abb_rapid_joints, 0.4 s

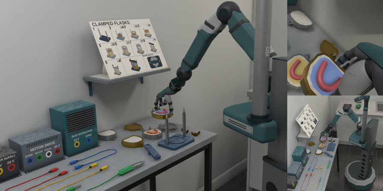R joints -30 30 117 -5 3, 524 285 131, -1 3 -100, 89 46 1, 57, tips 14 -2 125, 16 95 126, 6 45 63. Torso joints 699. Base. Camera -972 971 615, 91 -35 -23, -37 -93 -4
MoveAbsJ [-29.8,30.4,116.8,-4.9,3.0], vmax, fine, tool0;
g_MoveTo 56.8;
Set_thumb [13.9,-1.9,124.8];
Set_index [15.8,94.7,125.6];
Set_middle [6.2,45.1,63.1];
Set_torso [698.8];
Set_base [0.0,0.0,0.0];

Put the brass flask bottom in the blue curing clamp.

MoveAbsJ [-35.3,17.1,131.8,-6.3,3.7], vmax, fine, tool0;
g_MoveTo 42.0;
Set_thumb [17.9,39.1,121.7];
Set_index [18.0,52.3,121.4];
Set_middle [6.2,45.1,63.0];
Set_base [0.2,0.0,0.0];
